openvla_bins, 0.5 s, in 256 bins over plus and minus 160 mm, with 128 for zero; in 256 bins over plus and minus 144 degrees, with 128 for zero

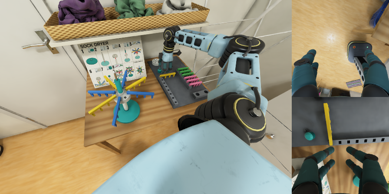R 124 -189 674, -5 61 79, 26 77 -58, 27, tips 18 -22 131, 19 22 131, -19 22 131, -19 -22 131. L -484 251 230, 0 59 81, 79 -50 36, 112, tips 19 66 131, 19 -66 131, -19 -66 131, -19 66 131. Base. Head -38 54. Camera 571, 0 -59 -81

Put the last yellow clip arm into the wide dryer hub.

146 130 177 128 127 127 63 128 128 128 128 128 128 128 128 128 128 128 128 128 128 128 128 128 128 255 128 128 128 128 128 128 128 128 128 128 128 128 128 128 128 128 128
